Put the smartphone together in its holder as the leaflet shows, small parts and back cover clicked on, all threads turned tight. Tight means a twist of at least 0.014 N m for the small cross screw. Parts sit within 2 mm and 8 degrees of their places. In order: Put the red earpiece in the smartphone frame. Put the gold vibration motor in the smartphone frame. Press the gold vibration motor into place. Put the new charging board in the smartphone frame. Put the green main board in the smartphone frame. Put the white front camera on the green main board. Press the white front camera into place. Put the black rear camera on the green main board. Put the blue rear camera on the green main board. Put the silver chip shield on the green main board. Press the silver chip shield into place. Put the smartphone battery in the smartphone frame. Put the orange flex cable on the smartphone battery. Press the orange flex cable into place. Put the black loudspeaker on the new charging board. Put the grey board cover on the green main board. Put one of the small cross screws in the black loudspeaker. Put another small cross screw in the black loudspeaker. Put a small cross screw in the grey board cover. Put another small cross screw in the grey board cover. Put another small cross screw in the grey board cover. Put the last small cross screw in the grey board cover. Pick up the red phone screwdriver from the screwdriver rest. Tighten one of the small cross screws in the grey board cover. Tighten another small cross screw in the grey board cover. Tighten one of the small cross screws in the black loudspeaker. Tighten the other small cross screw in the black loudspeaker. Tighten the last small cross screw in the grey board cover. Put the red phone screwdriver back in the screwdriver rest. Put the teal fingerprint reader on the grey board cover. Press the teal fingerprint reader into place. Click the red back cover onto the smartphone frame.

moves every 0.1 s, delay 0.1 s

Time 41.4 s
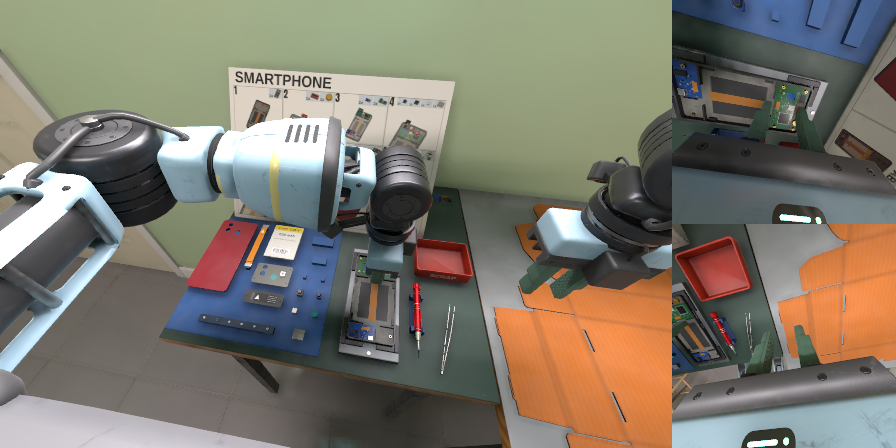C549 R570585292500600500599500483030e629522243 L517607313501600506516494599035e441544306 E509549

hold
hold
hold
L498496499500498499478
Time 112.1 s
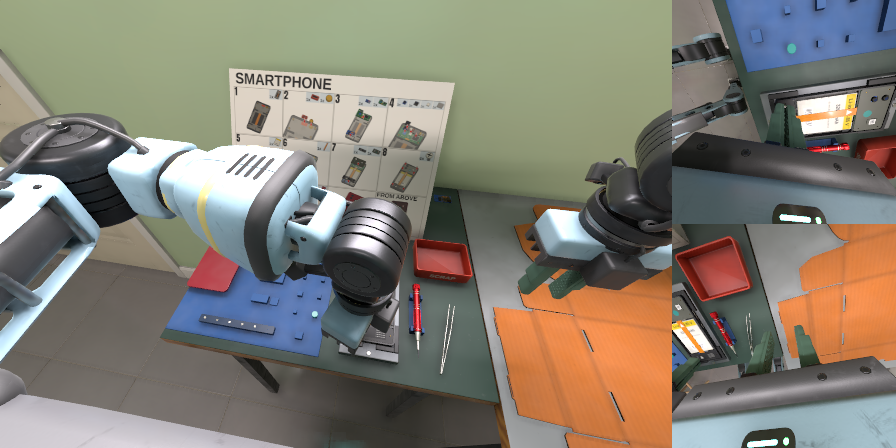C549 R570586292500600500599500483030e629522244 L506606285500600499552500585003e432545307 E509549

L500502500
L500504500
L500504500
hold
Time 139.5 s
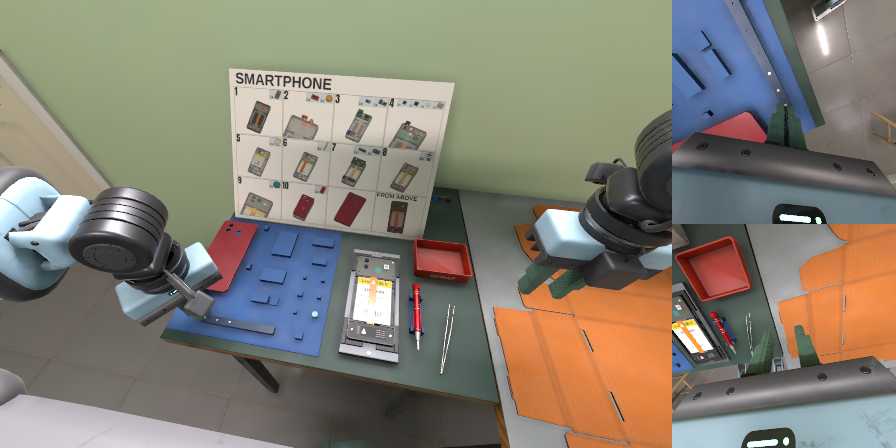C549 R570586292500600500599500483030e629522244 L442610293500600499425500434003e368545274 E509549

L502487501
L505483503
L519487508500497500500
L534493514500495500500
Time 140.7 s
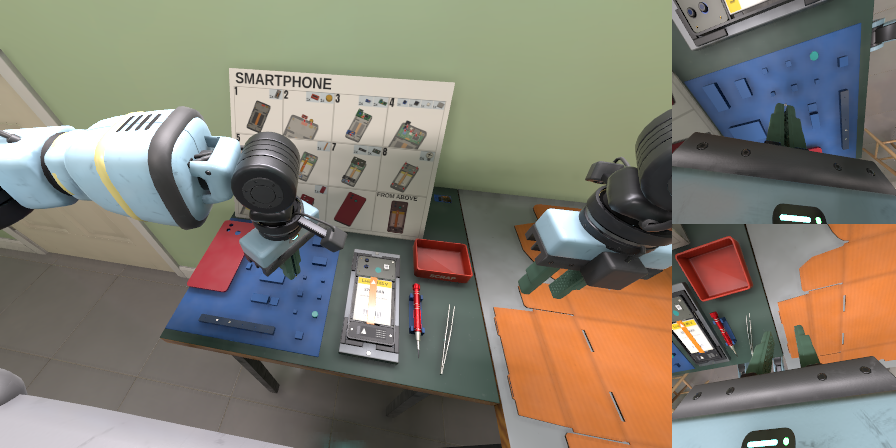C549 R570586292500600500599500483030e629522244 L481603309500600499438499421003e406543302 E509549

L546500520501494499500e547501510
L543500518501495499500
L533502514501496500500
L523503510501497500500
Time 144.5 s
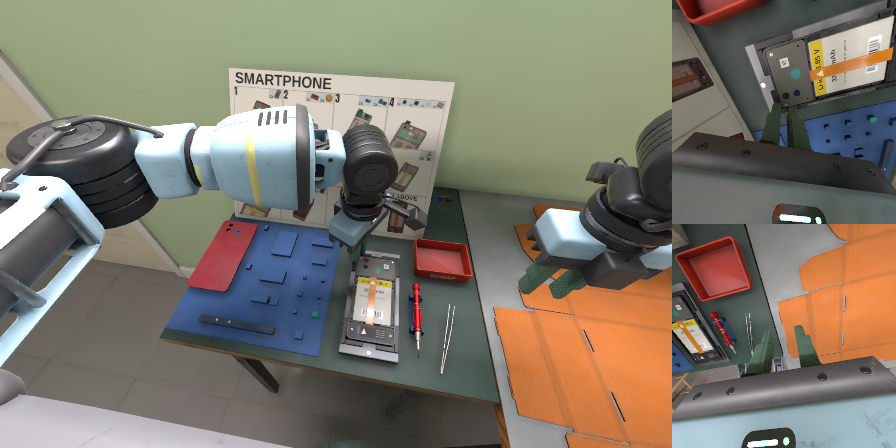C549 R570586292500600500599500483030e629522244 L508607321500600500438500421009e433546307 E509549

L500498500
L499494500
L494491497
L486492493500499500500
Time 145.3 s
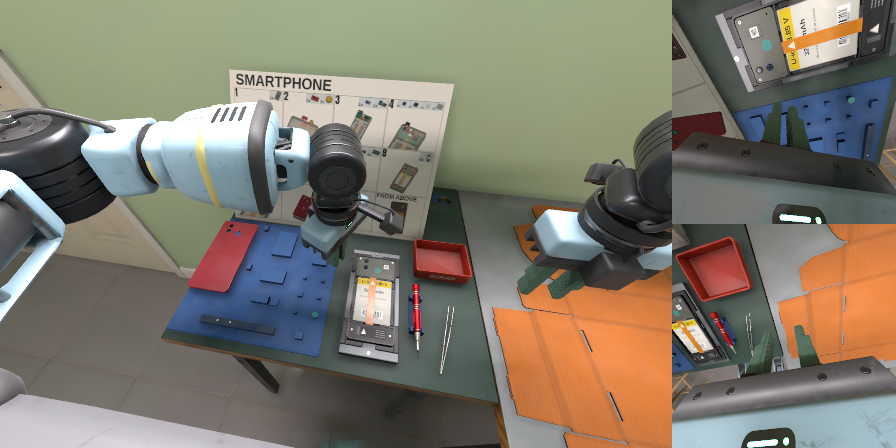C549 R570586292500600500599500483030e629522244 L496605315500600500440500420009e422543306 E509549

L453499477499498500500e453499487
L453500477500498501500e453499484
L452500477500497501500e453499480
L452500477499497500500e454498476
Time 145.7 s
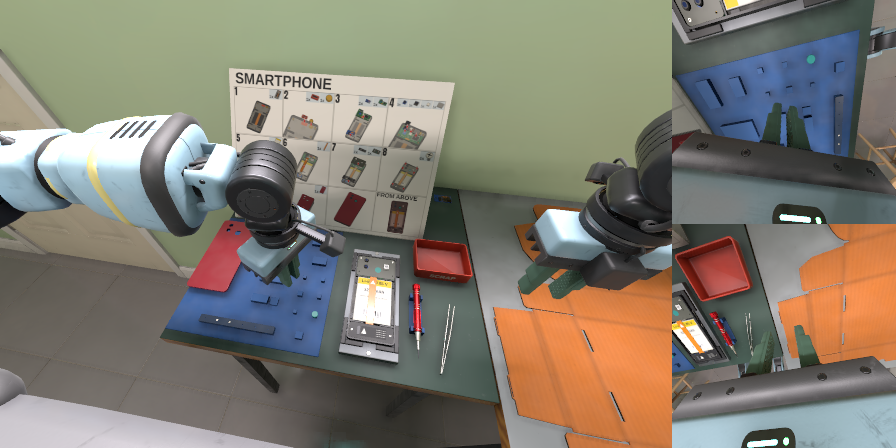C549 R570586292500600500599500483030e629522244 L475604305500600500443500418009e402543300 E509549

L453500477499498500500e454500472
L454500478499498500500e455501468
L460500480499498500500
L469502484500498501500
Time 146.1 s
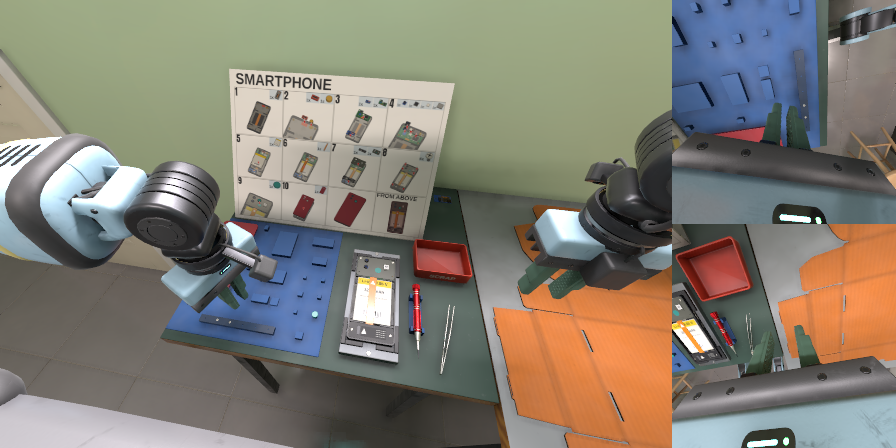C549 R570586292500600500599500483030e629522244 L453604294501600499446500416009e377543284 E509549

L479505490500498501500
L488509495
L495509498
hold
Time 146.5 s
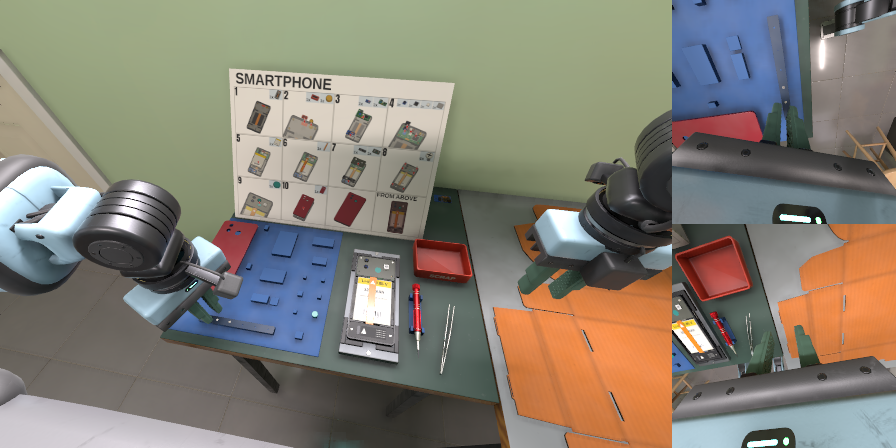C549 R570586292500600500599500483030e629522244 L447607291500600500448500415009e372544279 E509549

hold
hold
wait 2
L500503500
L500506500
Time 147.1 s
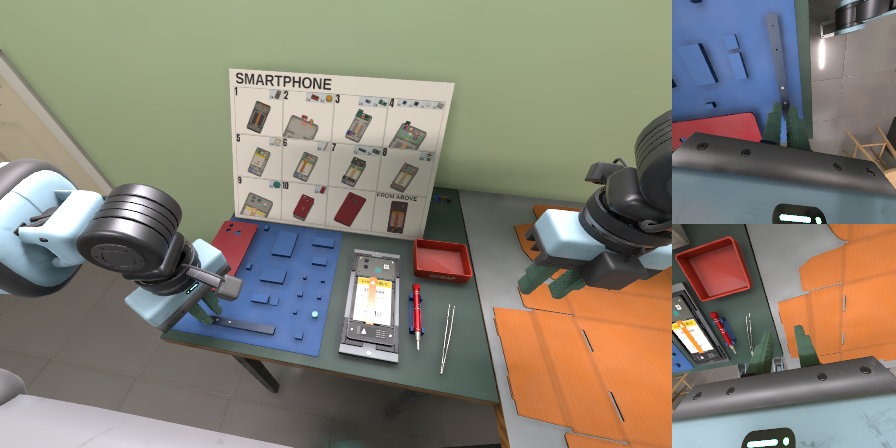C549 R570586292500600500599500483030e629522244 L447607291500600500448500415009e372545279 E509549

L500507500
L500505501
L500503500
hold
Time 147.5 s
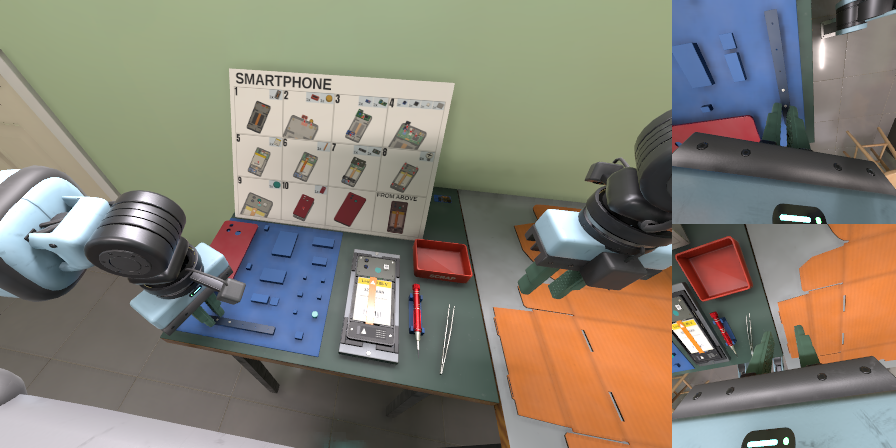C549 R570586292500600500599500483030e629522244 L447610291500600499448500415009e372546279 E509549

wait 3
L500500500500500500497
hold
hold
L500500500500500500497
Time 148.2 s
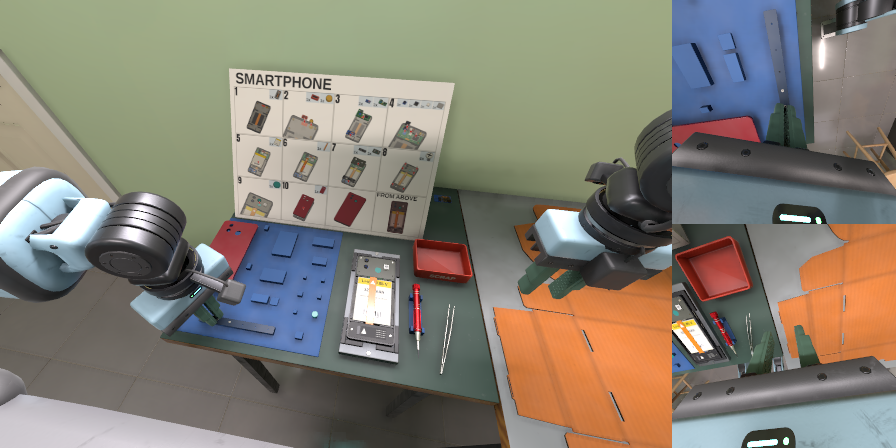C549 R570586292500600500599500483030e629522244 L447610291500600499448500415003e372546279 E509549

hold
hold
L500500500500500500507
hold
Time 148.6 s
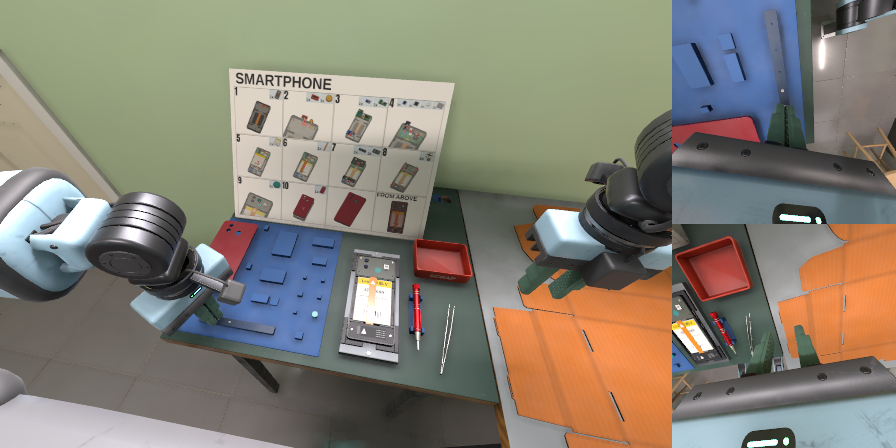C549 R570586292500600500599500483030e629522244 L447610291500600499448500415002e372546279 E509549

hold
L500500500500500500507
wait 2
L500497500
L500493500
L501488501
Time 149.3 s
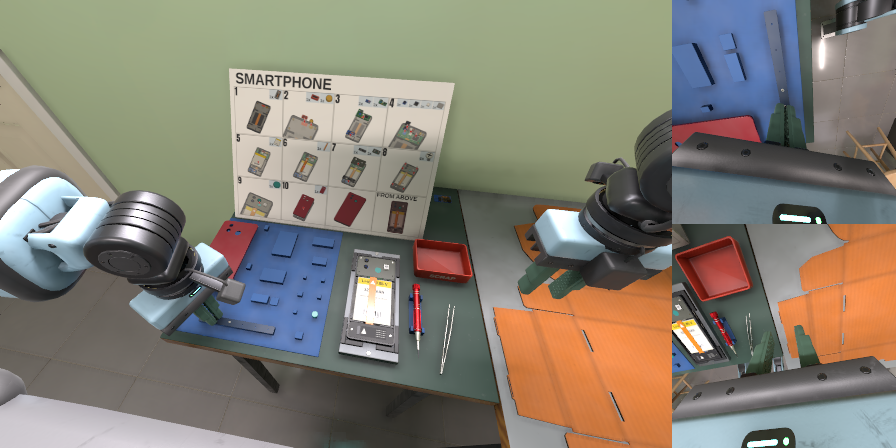C549 R570586292500600500599500483030e629522244 L447609291500600499448500415003e372545279 E509549

L504485501
L517487504
L532491509e528492528
L542496512
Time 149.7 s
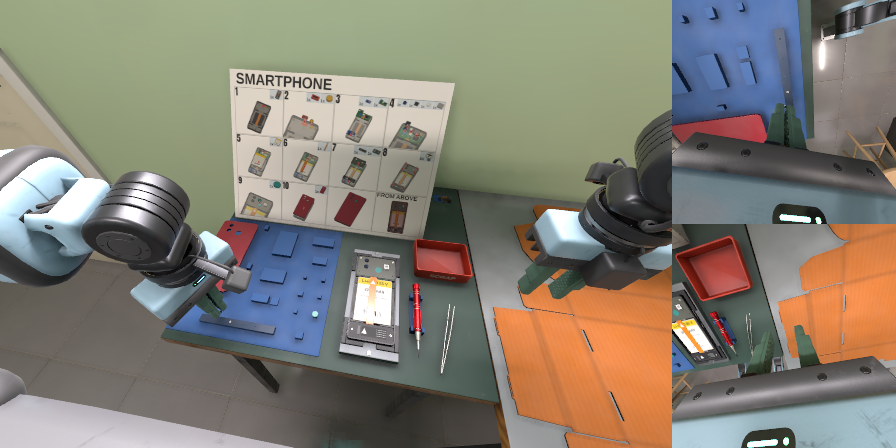C549 R570586292500600500599500483030e629522244 L452604292500600499448500415003e375544282 E509549

L547499512
L549500512
L549500512
L548500513e546499521
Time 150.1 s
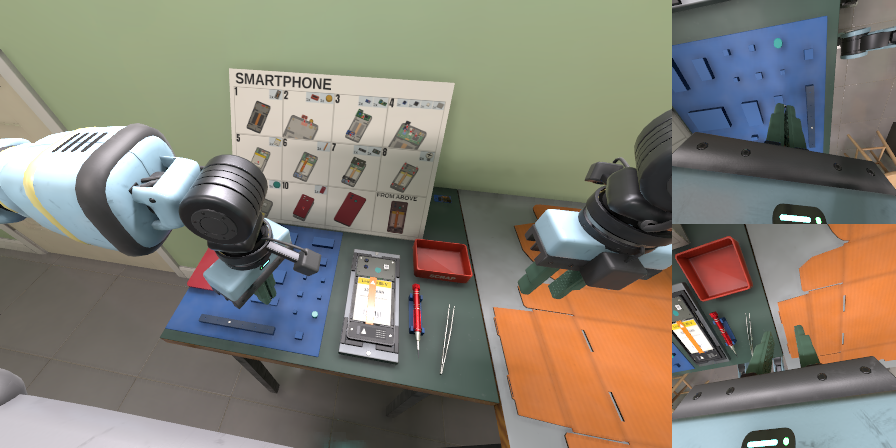C549 R570586292500600500599500483030e629522244 L473603298500600499448499415003e394543296 E509549

L548500513e546498517
L549500513e546499514
L548500512e547501511
L548500512e547501508
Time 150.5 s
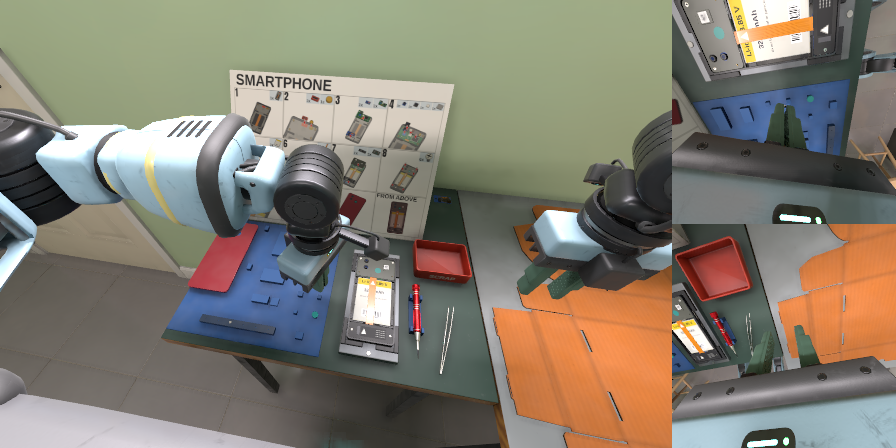C549 R570586292500600500599500483030e629522244 L496603304500600499448499415003e420543305 E509549

L548500512e547501505
L546500512e545501502
L541500511
L532502509
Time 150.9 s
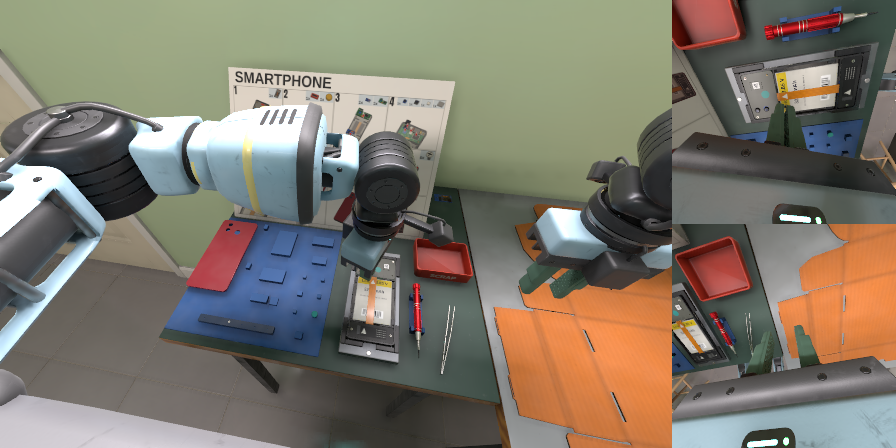C549 R570585292500600500599500483030e629522244 L516602309500600499448499415003e440543306 E509549

L521505506
L511507503
L504509501
hold
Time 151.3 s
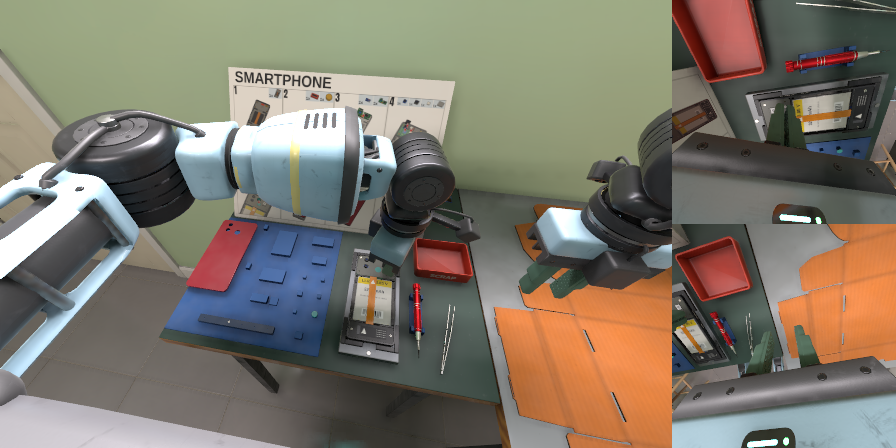C549 R570585292500600500599500483030e629522244 L522605311500600499448499415003e446544306 E509549

L500502501
hold
L500500500
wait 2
L500500500500505500500
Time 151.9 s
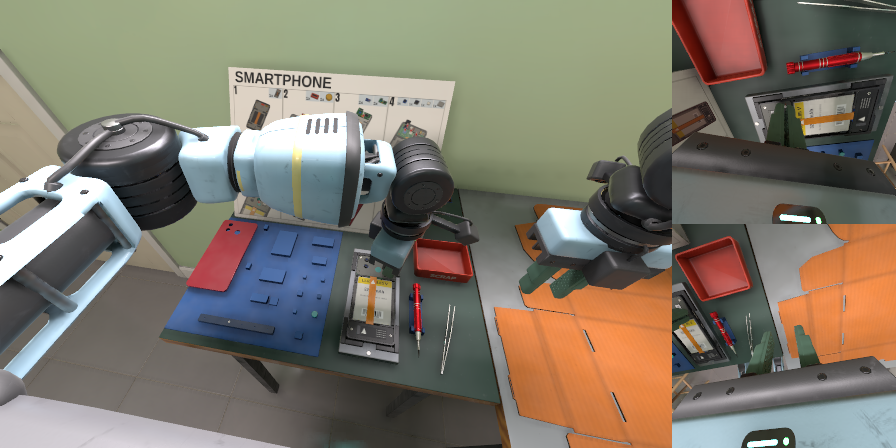C549 R570585292500600500599500483030e629522244 L522606311500600499448499415003e446545306 E509549

L500500500500509500500
L500500500500507500500
hold
hold
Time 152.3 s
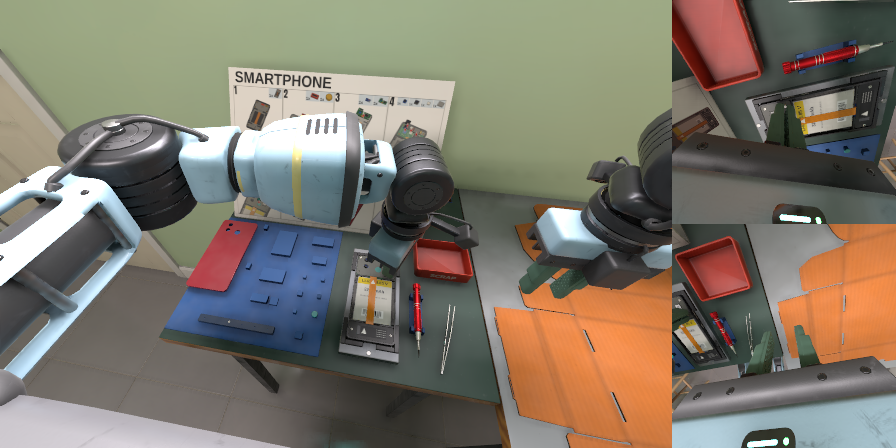C549 R570585292500600500599500483030e629522244 L522606311500600499441499419003e446545306 E509549

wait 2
L500501500
L500503500
hold
L500502500
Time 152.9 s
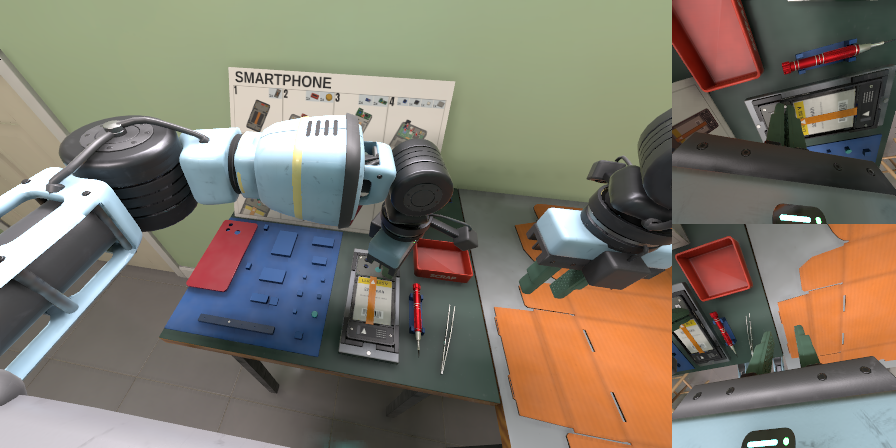C549 R570585292500600500599500483030e629522244 L522607311500600499440499420003e446546306 E509549

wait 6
L500501500
hold
hold
hold
hold
hold
L500501500500500500510
L500501500500500500507
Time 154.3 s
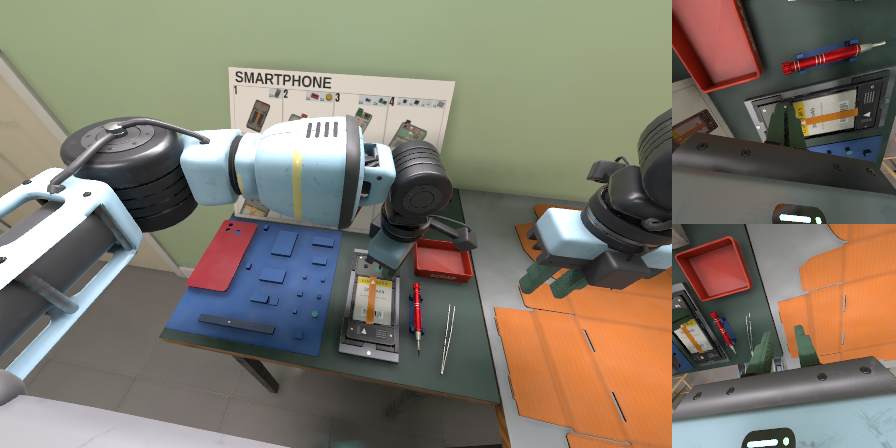C549 R570585292500600500599500483030e629522244 L522607311500600499440499420003e446546306 E509549

hold
hold
L500499501
L499494500
L495491499500507500500
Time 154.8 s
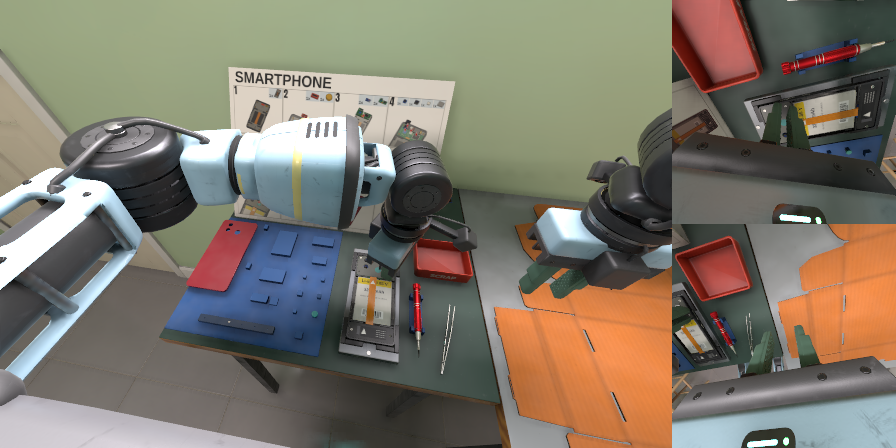C549 R570585292500600500599500483030e629522244 L522607311500600499440499420009e446546306 E509549

L490492497500519500500e490492501
L486495495500529500500e486493501
L483498494500535500500e482497501
L480500493500538500500e480500502
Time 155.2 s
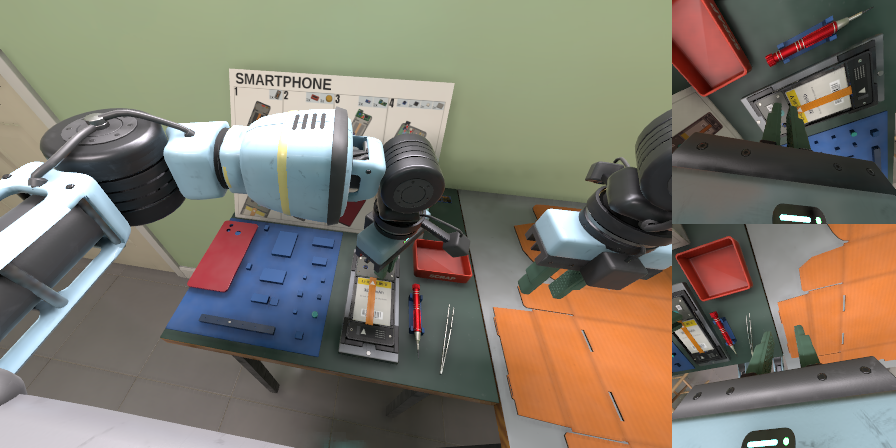C549 R570586292500600500599500483030e629522244 L519604310500600499422500437009e442544306 E509549

L480500494500538500500e480499501
L480500494500538500500
L481499494500538500500
L480501493500539501500
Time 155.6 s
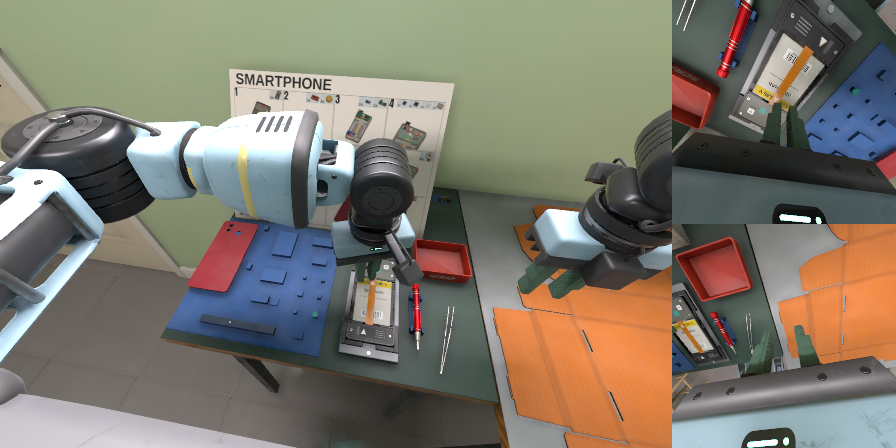C549 R570586292500600500599500483030e629522244 L510604307501600500401501489009e433544307 E509549

L480500493500539500500
L480500493499538500500e480497499
L480500493500538500500e481496498
L480500493500539501500e481498497
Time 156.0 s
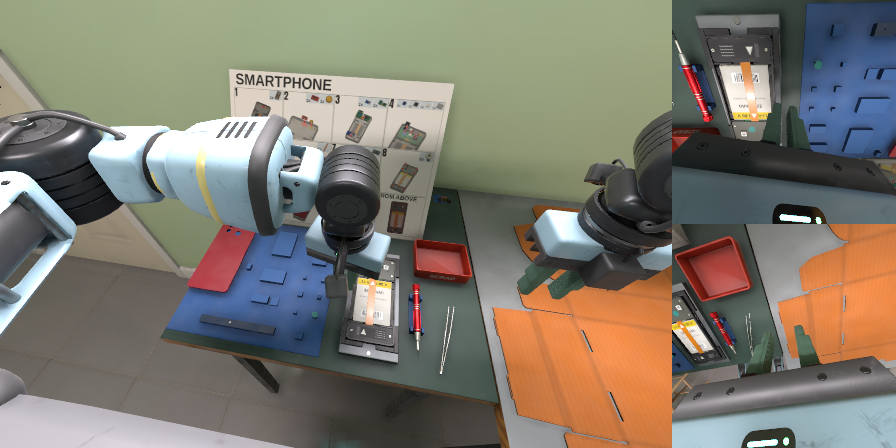C549 R570586292500600500599500483030e629522244 L500604303501600499414501552009e422543306 E509549

L480499494500539500500e481498496
L480501494500538500500e481499496
L480500494500538500500
L480500493500538501500
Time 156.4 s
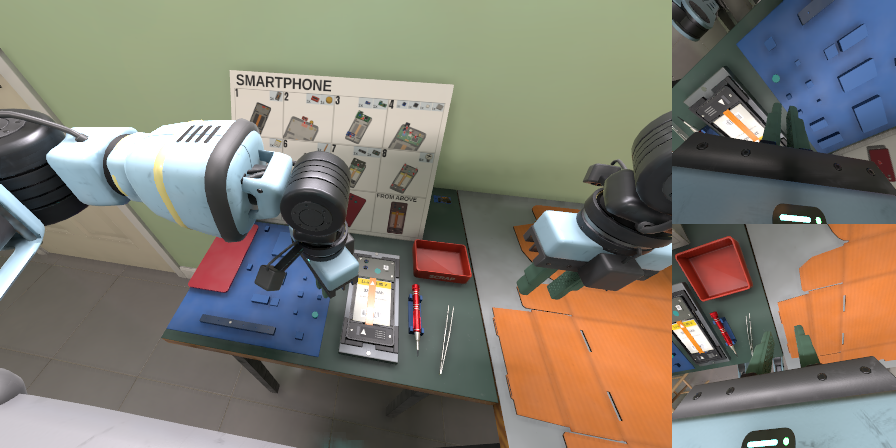C549 R570587292500600500599500483030e629522244 L492605301501600499451501587009e416543305 E509549

L480500493500538501500
L480500493500539500500
L480500494500539500500e481497494
L480500494500539500500e480496493
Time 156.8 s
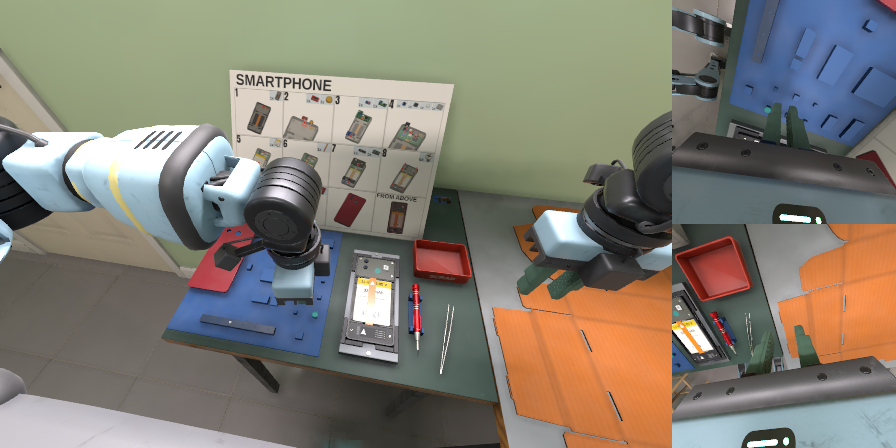C549 R570587292500600500599500483030e629522244 L484605298500600499507501600009e407543302 E509549

L480500493500538500500e481498492
L480500493500538500500e480498491
L480501494500539500500
L480500494500539500500
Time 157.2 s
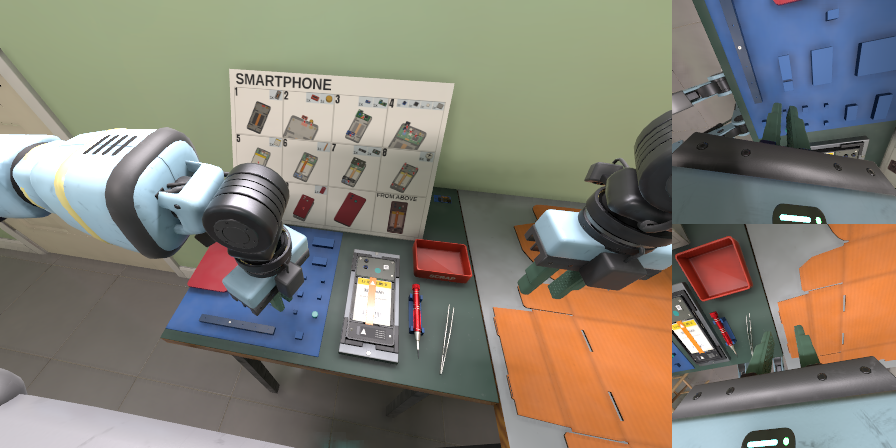C549 R570586292500600500599500483030e629522244 L475604295500600499560501580009e398542299 E509549

L480500493500538501500
L480500493500538501500
L480500493500539500500
L480500493500539500500e480497487
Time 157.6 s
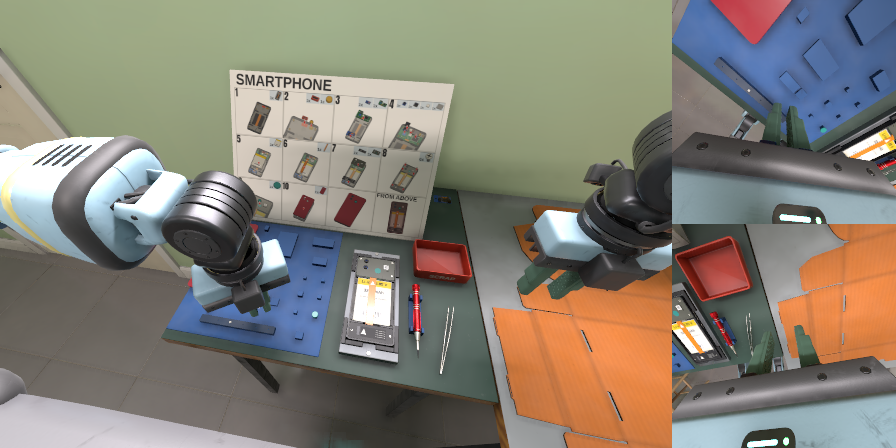C549 R570587292500600500599500483030e629522244 L465605292500600499596500527009e388543293 E509549

L480500494500538500500e480496486
L481500494500538500500e482497486
L482501494500539500500
L485505495500531500500
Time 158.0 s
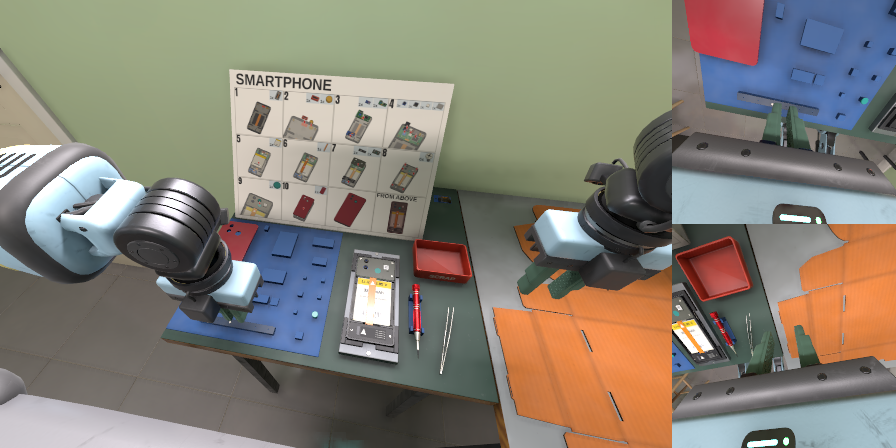C549 R570586292500600500599500483030e629522244 L457604289500600499595500469009e379541286 E509549

L490509497500517500500
L495509498500507500500
L499505500
hold
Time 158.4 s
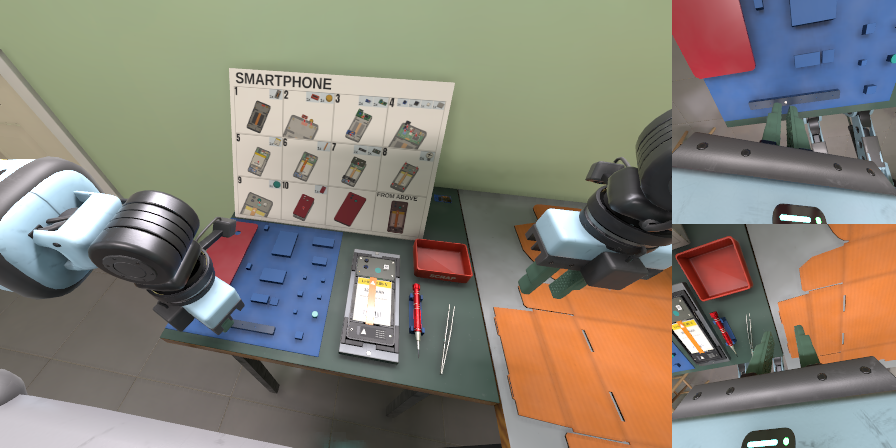C549 R570586292500600500599500483030e629522244 L453607288500600499585499448009e377542284 E509549

L500500500
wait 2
L500503499
L500506499
L501506499
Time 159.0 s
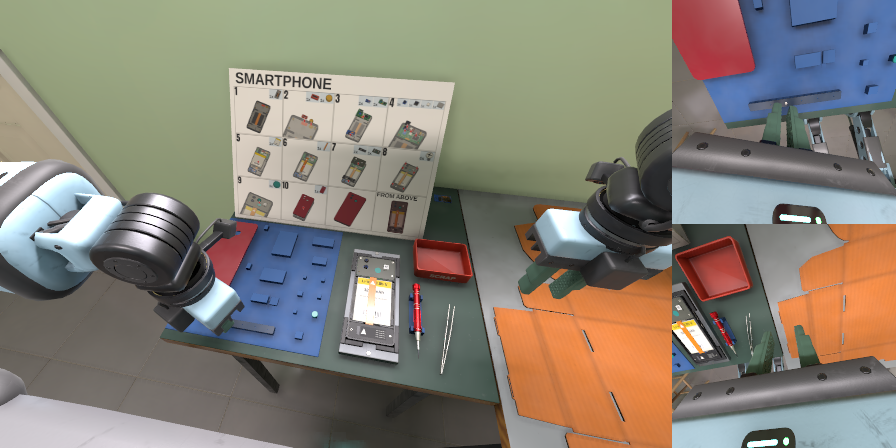C549 R570586292500600500599500483030e629522244 L453608288500600500585499448009e377543284 E509549

L501505500
hold
hold
hold
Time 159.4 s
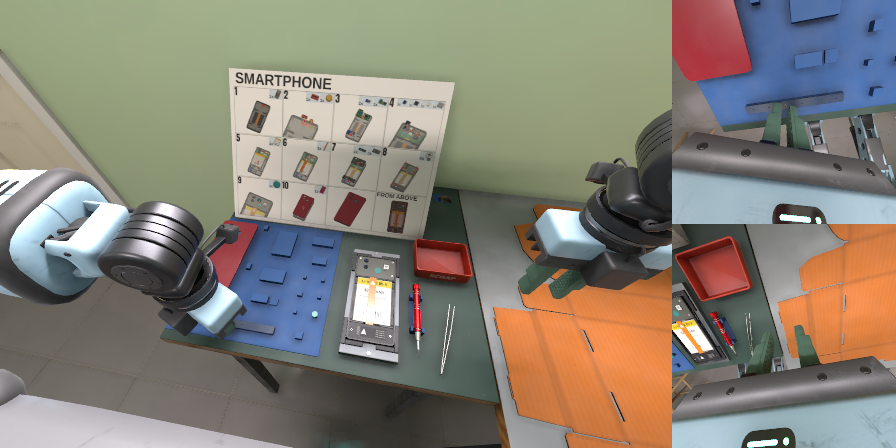C549 R570586292500600500599500483030e629522244 L453610287500600499585499448009e377544284 E509549

hold
hold
L500500500500500500497
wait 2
L499500500500500500497
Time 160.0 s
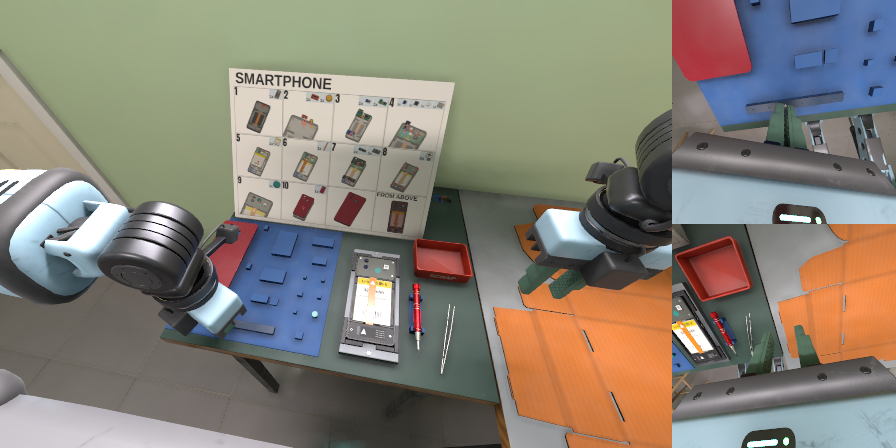C549 R570586292500600500599500483030e629522244 L453610287500600499585499448003e377544284 E509549

hold
L500500500
L500500500500500500507
hold
hold
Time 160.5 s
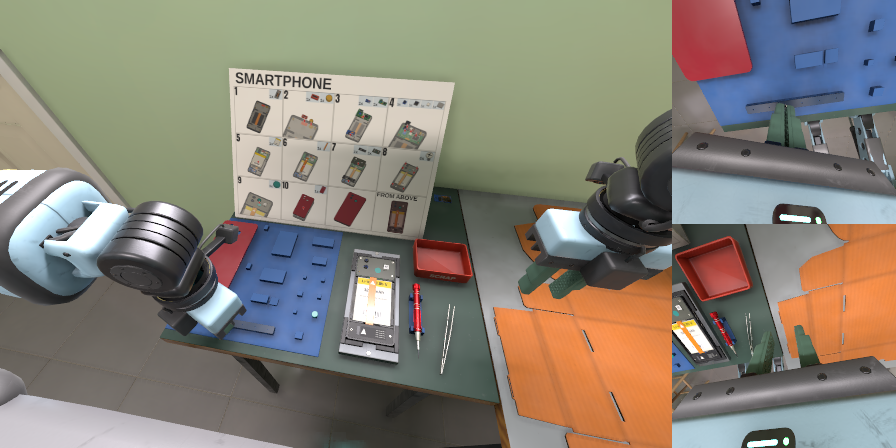C549 R570586292500600500599500483030e629522244 L453610287501600500585499448003e377544284 E509549

L500500500500500500507
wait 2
L500497500
L500493500
L501487501
L505484503
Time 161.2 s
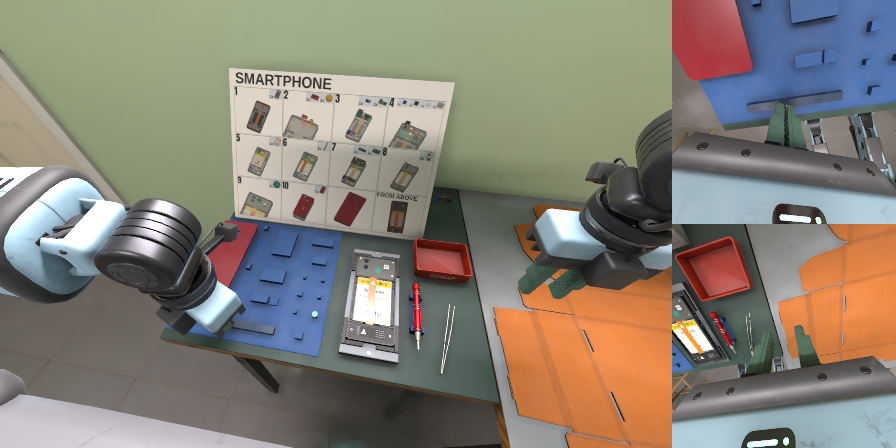C549 R570586292500600500599500483030e629522244 L453608287501600500585499448003e377543284 E509549

L519487508
L533493514e533493526
L543497518e545495531
L547499519e548498529
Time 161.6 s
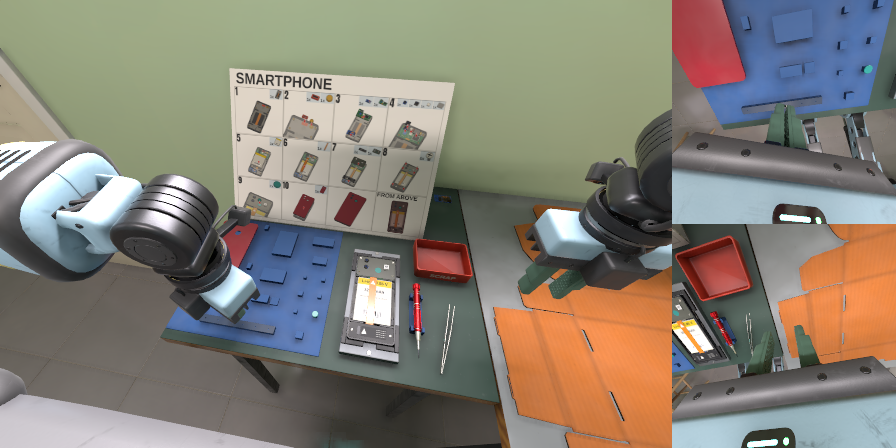C549 R570586292500600500599500483030e629522244 L463603292500600499585500448003e389540294 E509549

L548500519e549500525
L548499520
L548501520
L547501520
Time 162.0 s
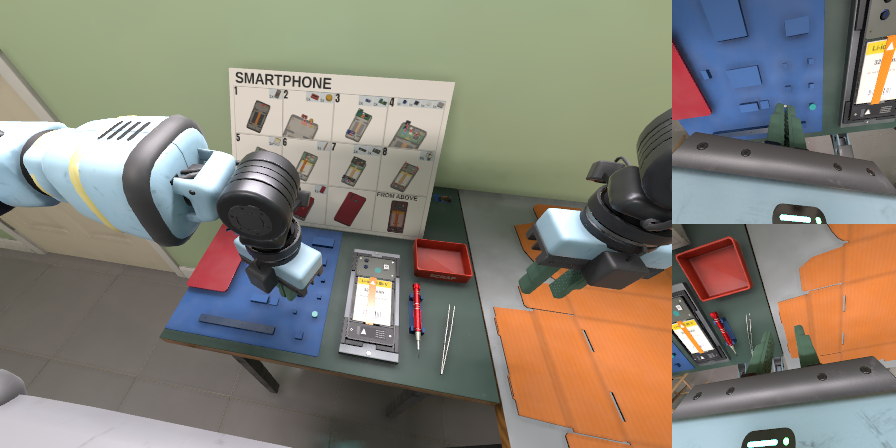C549 R570586292500600500599500483030e629522244 L481603299500600499585499448003e405540301 E509549

L545500519
L542500518e541499506
L533502514
L523505510
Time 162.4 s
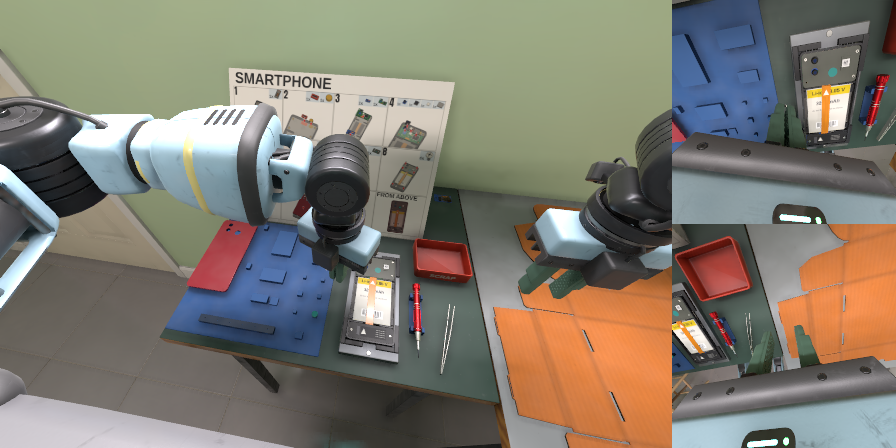C549 R570586292500600500599500483030e629522244 L501603308500600499585499448003e425541306 E509549

L512509505500500500500
L504508503
L501505501
hold
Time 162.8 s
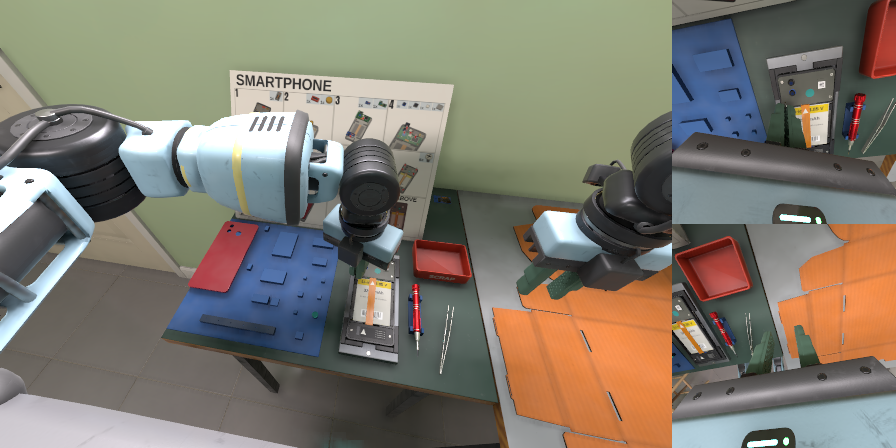C549 R570587292500600500599500483030e629522244 L508607311500600499585499448003e432543307 E509549

hold
hold
hold
L500500500500495500500
L500500499500489500500
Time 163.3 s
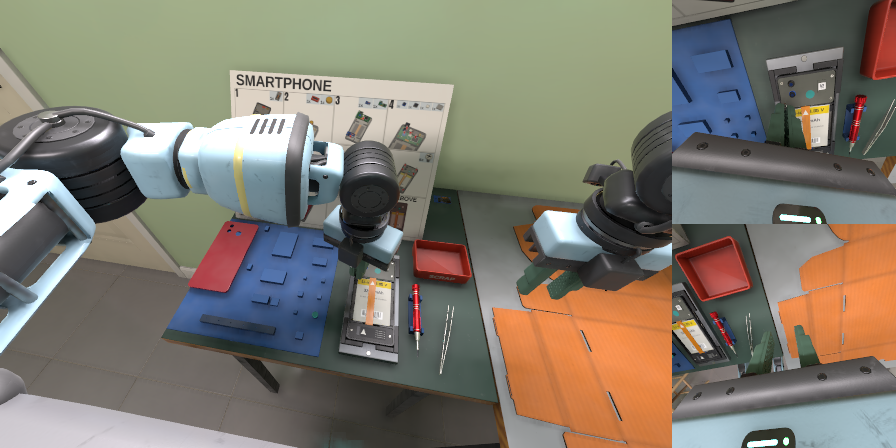C549 R570587292500600500599500483030e629522244 L508607311500600499586499449003e432544307 E509549

L501500499500487500500
L500500499500487500500
L500500500500492500500
hold
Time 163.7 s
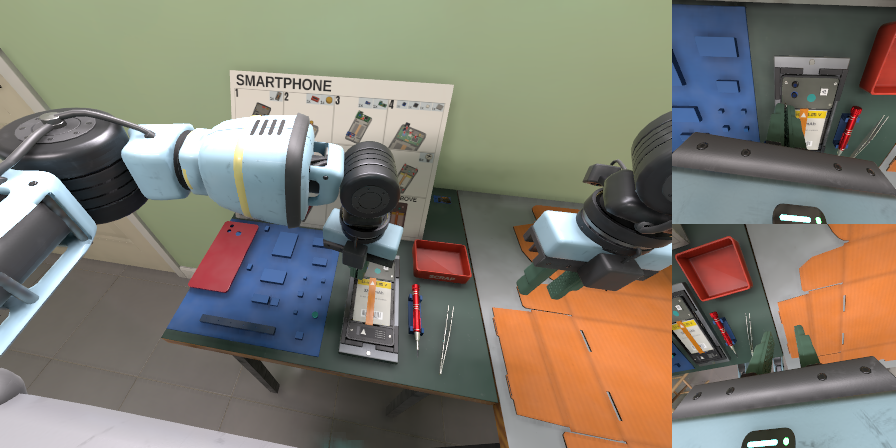C549 R570587292500600500599500483030e629522244 L508607310500600499594499465003e432544307 E509549

hold
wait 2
L499500500500505500500
L499500500500510500500
L499500500500512500500
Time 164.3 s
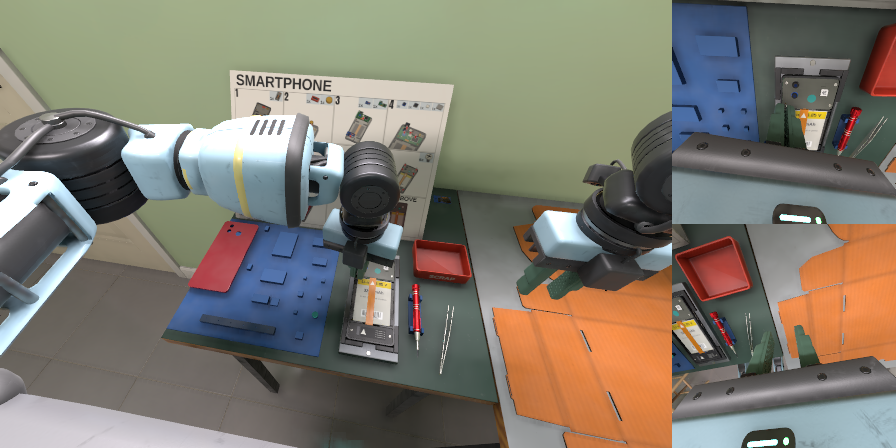C549 R570587292500600500599500483030e629522244 L508607310500600499593499463003e432544307 E509549

L499500500500511500500e501497501
L500500500500507500500
hold
hold
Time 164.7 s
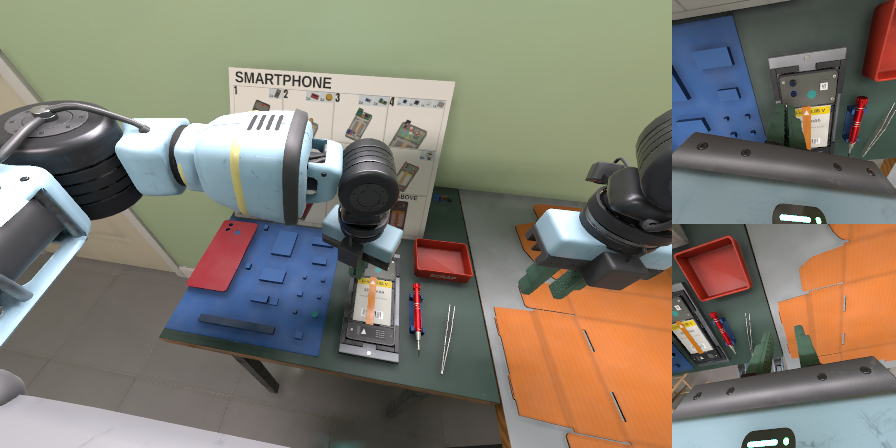C549 R570586292500600500599500483030e629522244 L507606310500600499586499450003e431542306 E509549

hold
hold
L499500501500505500500
L499500501500510500500
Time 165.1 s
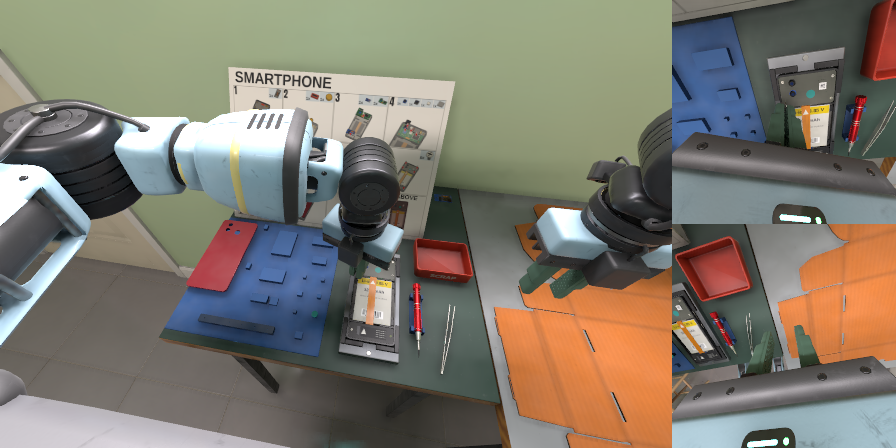C549 R570585292500600500599500483030e629522244 L507606310500600499585499447003e431542307 E509549

L499500501500511500500
L500500500500511500500
L500500500
L500500500500502500500
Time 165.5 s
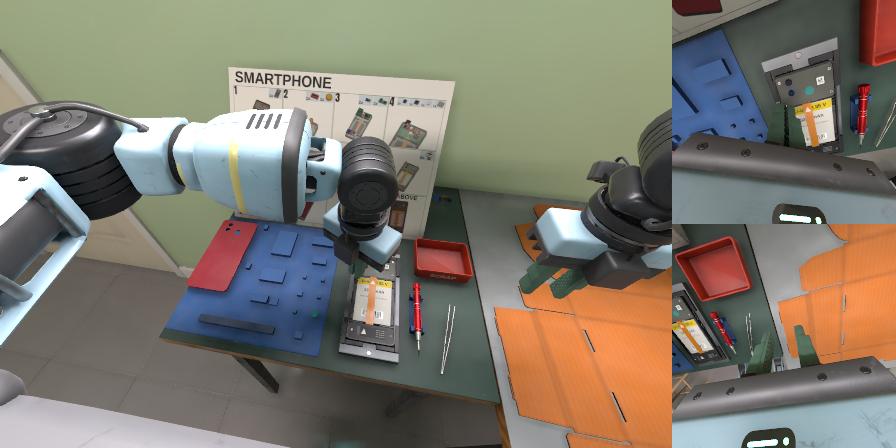C549 R570585292500600500599500483030e629522244 L507606310500600499576499436003e431542306 E509549

hold
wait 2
L500502500
L500504500
hold
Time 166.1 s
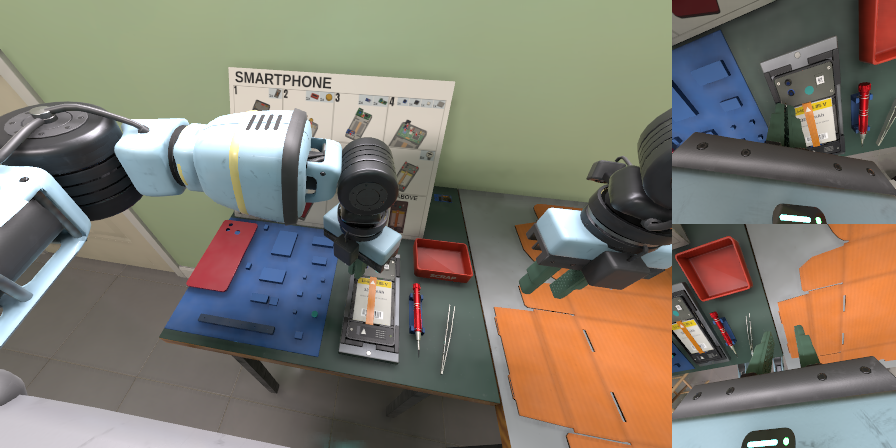C549 R570585292500600500599500483030e629522244 L507606310500600499576499435003e431542307 E509549

L500502500
hold
hold
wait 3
R500500500500500500485 L500500500500500500510
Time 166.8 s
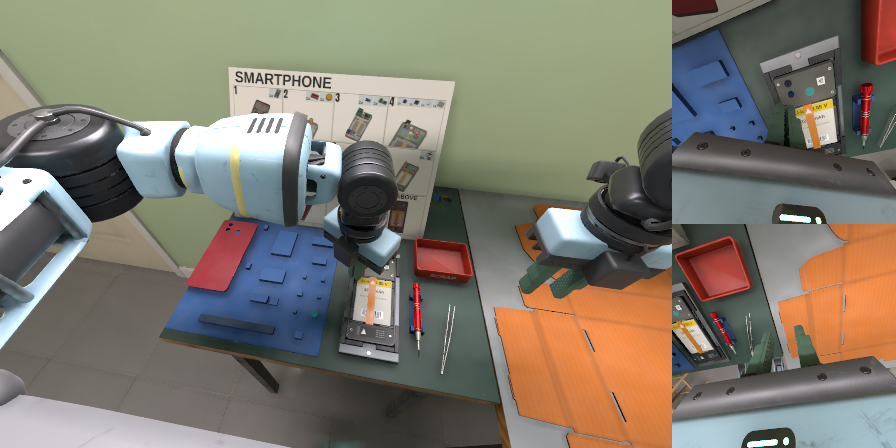C549 R570585292500600500599500483030e629522244 L507607310500600499576499435003e431543307 E509549

L500500500500500500507
hold
hold
L500497500
L500492500
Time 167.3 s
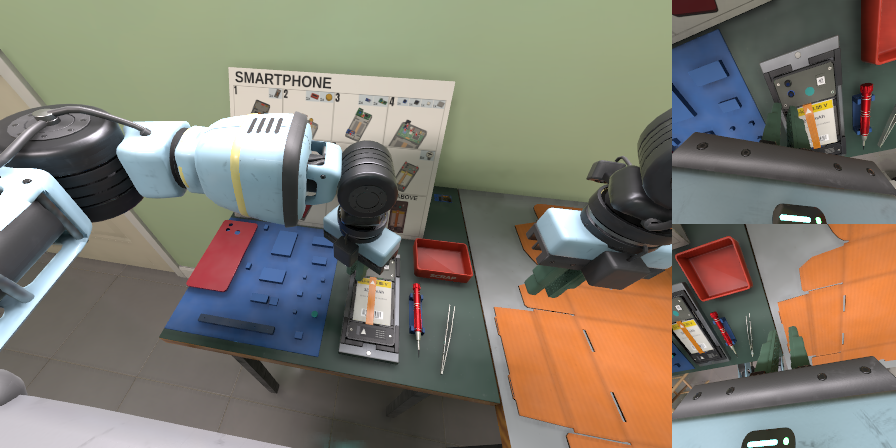C549 R570585292500600500599500483015e629522244 L507607310500600499576499435010e431543306 E509549

L499487500500497500500
L497483500500493500500
L495483501500480500500e494487499
L493484501500463500500e495488499
